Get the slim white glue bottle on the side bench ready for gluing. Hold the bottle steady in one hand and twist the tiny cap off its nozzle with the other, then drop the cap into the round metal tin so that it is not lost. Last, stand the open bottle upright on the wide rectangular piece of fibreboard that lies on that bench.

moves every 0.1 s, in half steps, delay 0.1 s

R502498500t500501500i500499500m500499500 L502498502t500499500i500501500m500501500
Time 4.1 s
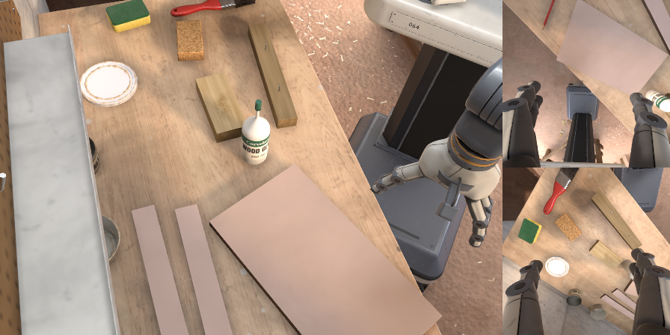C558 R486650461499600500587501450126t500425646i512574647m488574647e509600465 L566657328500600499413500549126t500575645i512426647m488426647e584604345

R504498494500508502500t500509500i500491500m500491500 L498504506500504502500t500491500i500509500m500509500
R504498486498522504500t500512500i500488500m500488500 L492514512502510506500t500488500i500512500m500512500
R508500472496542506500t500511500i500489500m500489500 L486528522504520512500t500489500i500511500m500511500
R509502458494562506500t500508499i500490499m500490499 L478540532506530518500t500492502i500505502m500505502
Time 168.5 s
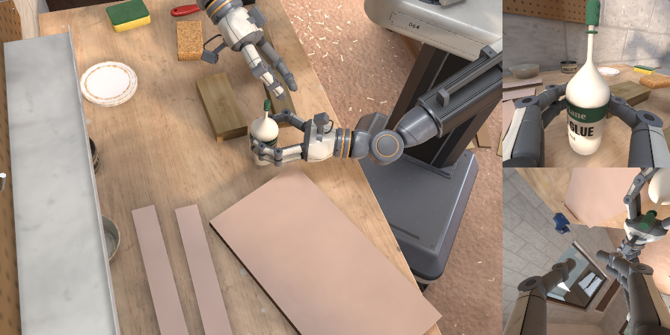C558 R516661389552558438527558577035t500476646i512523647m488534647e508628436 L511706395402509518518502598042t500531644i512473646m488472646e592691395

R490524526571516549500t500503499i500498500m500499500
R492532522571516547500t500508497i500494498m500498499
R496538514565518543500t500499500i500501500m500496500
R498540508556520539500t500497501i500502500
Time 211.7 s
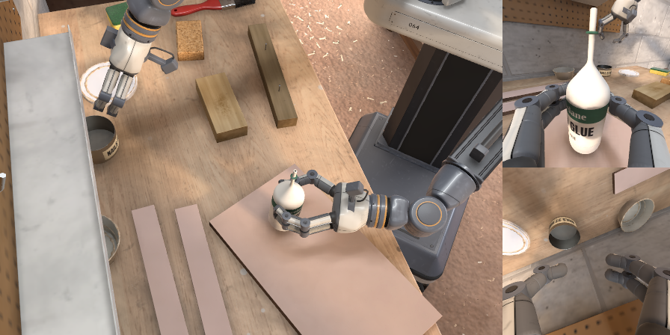C558 R441677394453585476503474403050t500466631i512533632m488533632e492629421 L520699354402509518518502598041t500532645i512473646m488472646e598686360

hold
L502502502
L502508502
L502510502
L504508502
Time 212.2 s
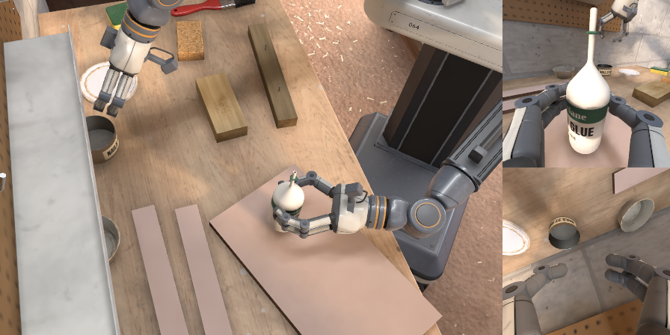C558 R441677394453585476503474403050t500466631i512533632m488533632e492629421 L520701354402509518518502598041t500532645i512473646m488472646e598687360

L504506502
L502508500
L502508500
L502508502
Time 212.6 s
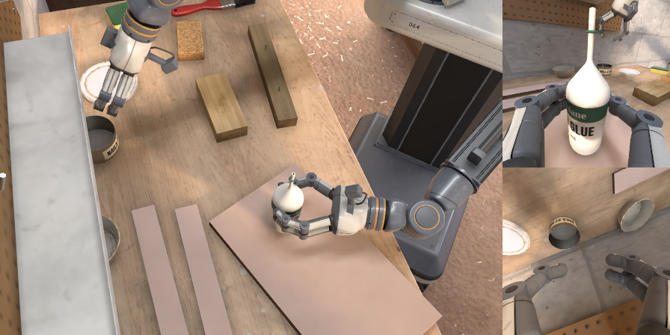C558 R441677394453585476503474403050t500466631i512533632m488533632e492629421 L520702354402508518518502598041t500532645i512473646m488473646e598689360

hold
L502508502
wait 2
L502504502t500484496i500515496m500513497
L502500502t500499500i500501500m500501500
L502498502t500501500i500499500m500499500
Lt500502500i500498500m500498500
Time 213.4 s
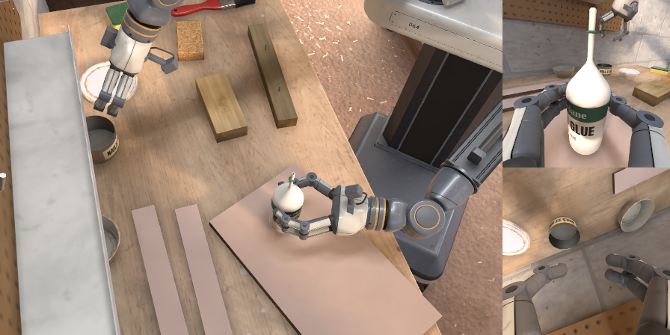C558 R441677394453585476503474403050t500466631i512533632m488533632e492629421 L520701354402509518518502598046t500534645i512471646m488471646e598688360

Lt500503500i500497500m500497500
Lt500507500i500490500m500491500
Lt500516500i500480500m500481500
L504498500t500522500i500476500m500476500
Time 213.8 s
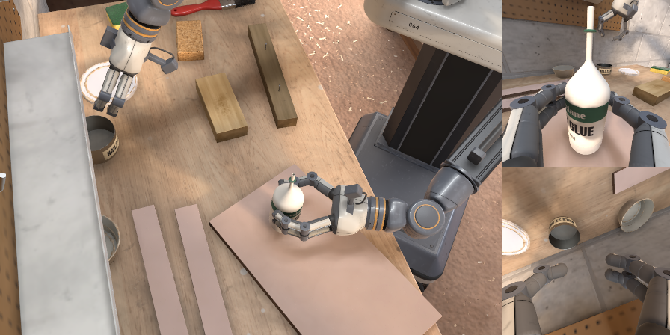C558 R441677394453585476503474403050t500466631i512533632m488533632e492629421 L520702354402509518518502598056t500539645i512465646m488465646e598688360

L514496500i500480500m500480500
L526492498t500510500
L542486495
L552482493
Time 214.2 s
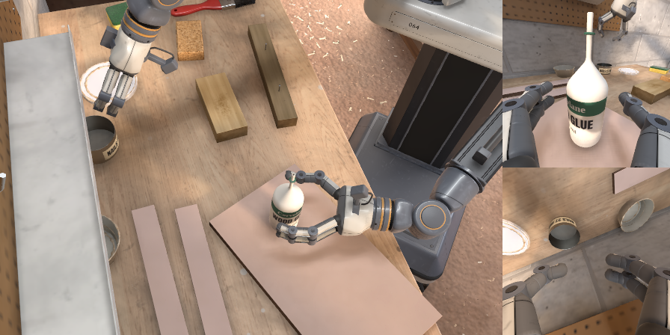C558 R441677394453585476503474403050t500466631i512533632m488533632e492629421 L525701354402509518518502598099t500559645i512442647m488443647e602687360

L556478493
L556474493
L552470491
L550468493
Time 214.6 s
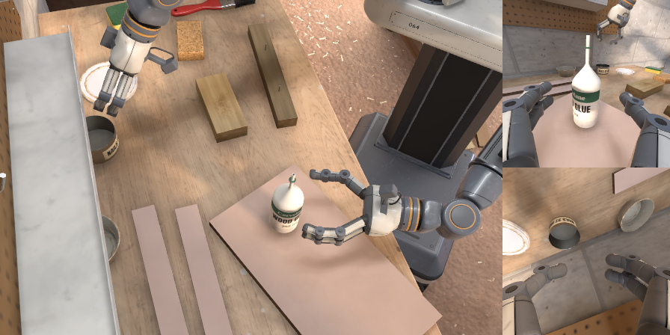C558 R441677394453585476503474403050t500466631i512533632m488533632e492629421 L535697352402509518518502598099t500559645i512442647m488442647e610684360

L544468493
L538468496
L528474496
L520480500
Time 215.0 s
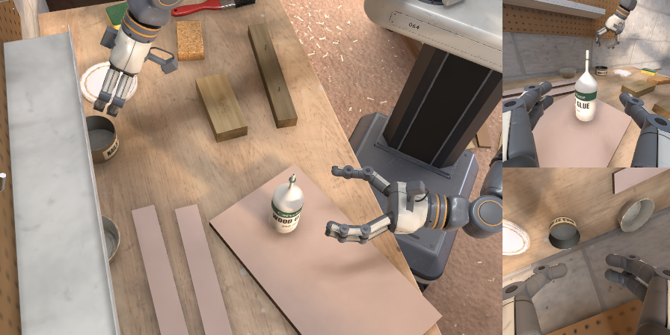C558 R441677394453585476503474403050t500466631i512533632m488533632e492629421 L544690350402509518518502598099t500559645i512442647m488442647e619678359

hold
L504494500
L502498500
hold
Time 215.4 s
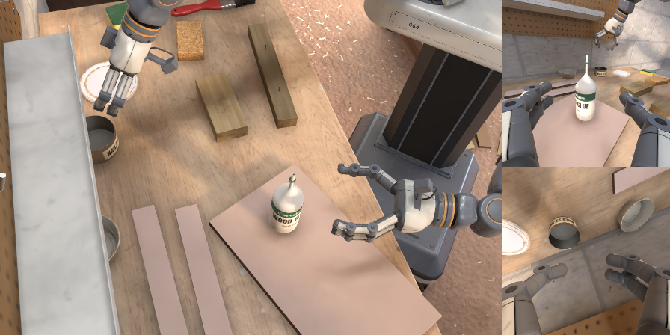C558 R441677394453585476503474403050t500466631i512533632m488533632e492629421 L545689350402509518518502598099t500559645i512442647m488442647e620677359

hold
hold
L504496502
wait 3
R500512518502490502500
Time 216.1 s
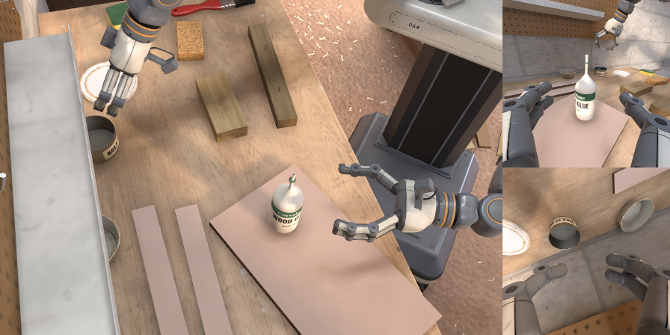C558 R441677394453585476503474403050t500466631i512533632m488533632e492629421 L545689350402509518518502598099t500559645i512442647m488442647e620677359

R496532536504478506500
R493554556508466510500
R491570564510454514500
R491580562512446516500
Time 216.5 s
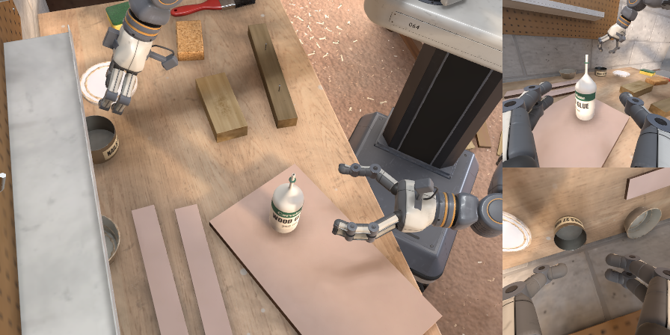C558 R440686402453584471522479405050t500466631i512533632m488533632e491639433 L545689350402509518518502598099t500559645i512442647m488442647e620677359

R491582554512442518500
R491578542512442518500
R492574532512442518500
R492566520514440518500
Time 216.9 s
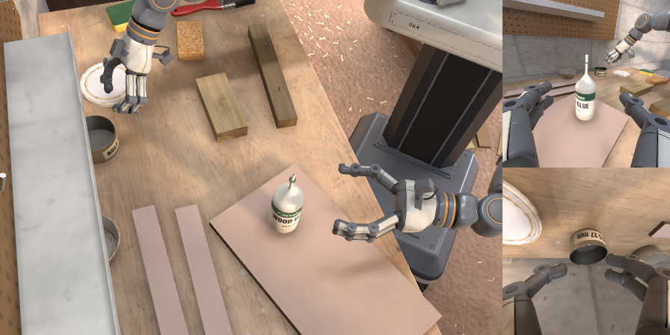C558 R438703412458581460560492421050t500466631i512533632m488533632e487655446 L545689350402509518518502598099t500559645i512442647m488442647e620677359

R492558512514442518500
R492548504512450516500
R494538498508462512500
R496526494504478506500
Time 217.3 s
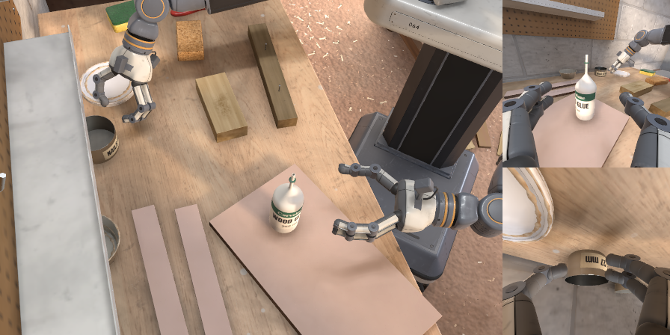C558 R436714414464581453584506446050t500466631i512533632m488533632e482663450 L545689350402509518518502598099t500559645i512442647m488442647e620677359

R498516494
R498510496
R500506496
hold
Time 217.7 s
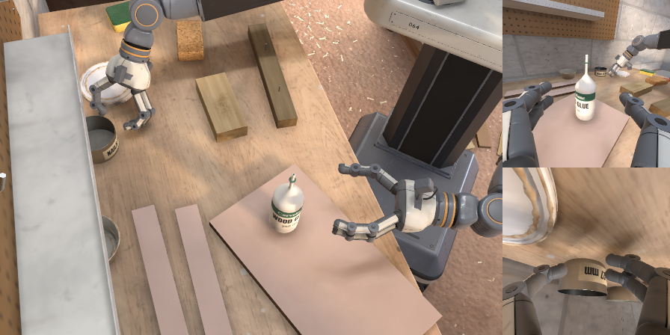C558 R435719413467581451589509455050t500466631i512533632m488533632e479667449 L545689350402509518518502598099t500559645i512442647m488442647e620677359

hold
hold
R498496494
R492496488
R492496486
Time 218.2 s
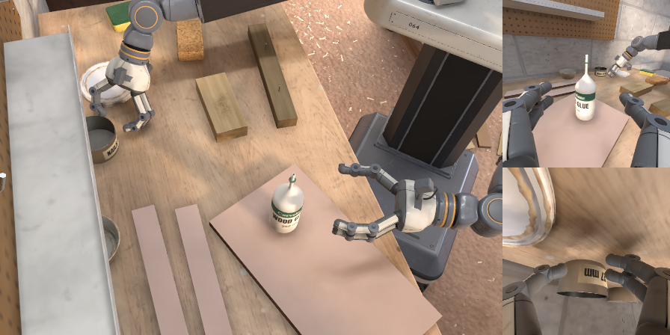C558 R434720412467581451589509455050t500466631i512533632m488533632e479667449 L545689350402509518518502598099t500559645i512442647m488442647e620677359

R494496488
R494496490
R492496488
R490496486
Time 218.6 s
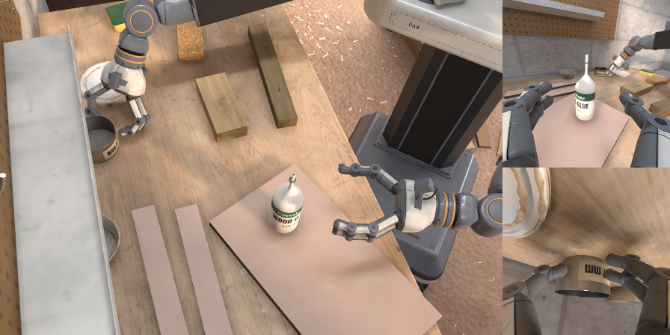C558 R432720409467581451589509455050t500466631i512533632m488533632e476667446 L545689350402509518518502598099t500559645i512442647m488442647e620677359

R490496484
R490496484
R492496484
R494498488
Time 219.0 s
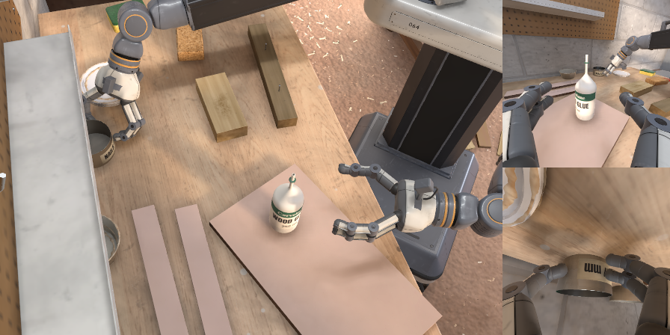C558 R429719406467581451589509455050t500466631i512533632m488533632e474667443 L545689350402509518518502598099t500559645i512442647m488442647e620677359

R496498490
R498496494
R498496498
hold
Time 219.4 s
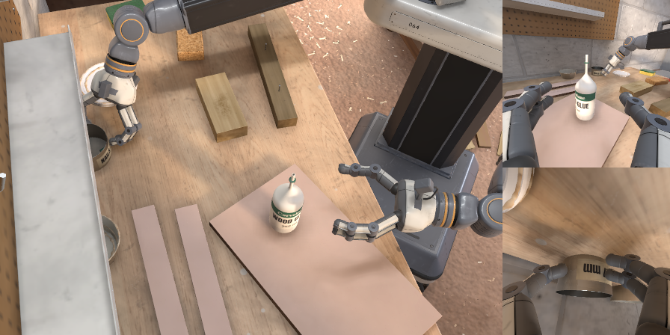C558 R428720404467581451589509455050t500466631i512533632m488533632e472668441 L545689350402509518518502598099t500559645i512442647m488442647e620677359

hold
hold
R510492512
R518486524
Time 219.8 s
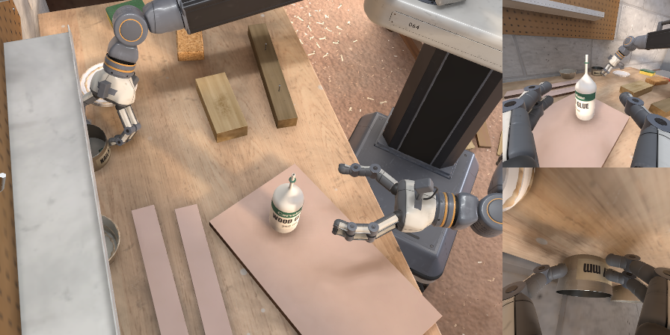C558 R428720404467581451589509455050t500466631i512533632m488533632e473667442 L545689350402509518518502598099t500559645i512442647m488442647e620677359

R526474536
R531464542
R533450544
R531440542
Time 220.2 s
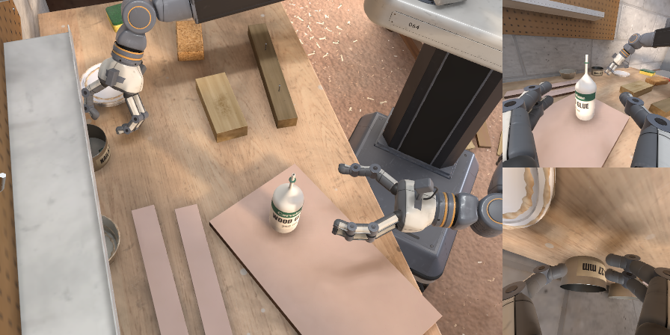C558 R434714411467581451589509455050t500466631i512533632m488533632e479662449 L545689350402509518518502598099t500559645i512442647m488442647e620677359

R526434538
R522430534
R518440526
R512454516
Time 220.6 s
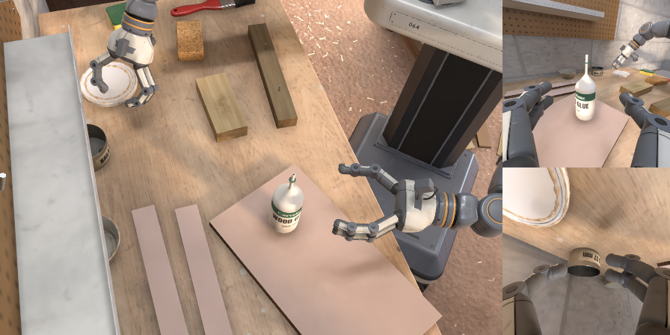C558 R439701419467581451589509455050t500466631i512533632m488533632e484651455 L545689350402509518518502598099t500559645i512442647m488442647e620677359

R506474506
R504490502
hold
hold
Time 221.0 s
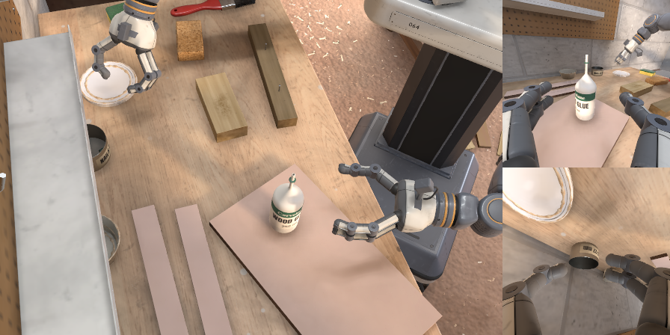C558 R440697420467581451589509455050t500466631i512533632m488533632e485648455 L545689350402509518518502598099t500559645i512442647m488442647e620677359

hold
hold
hold
hold
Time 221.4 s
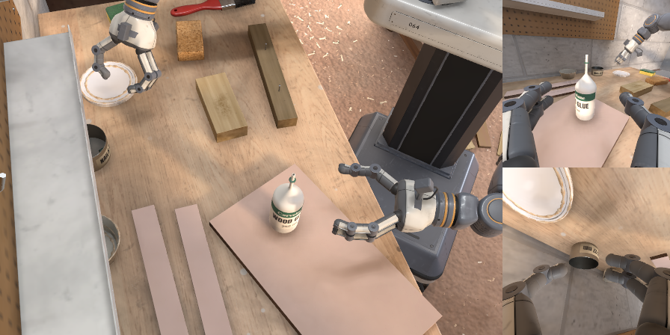C558 R440697420467581451589509455050t500466631i512533632m488533632e485648455 L545689350402509518518502598099t500559645i512442647m488442647e620677359

hold
hold
hold
hold
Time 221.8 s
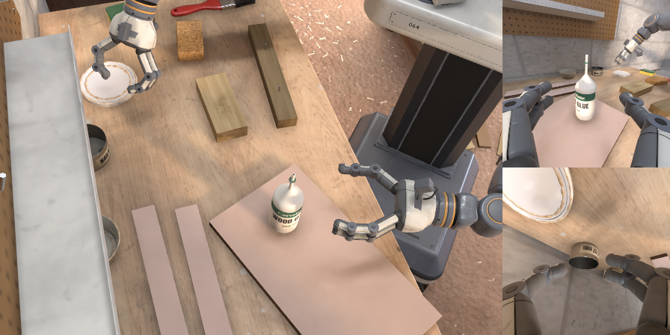C558 R440697420467581451589509455050t500466631i512533632m488533632e485648455 L545689350402509518518502598099t500559645i512442647m488442647e620677359

done
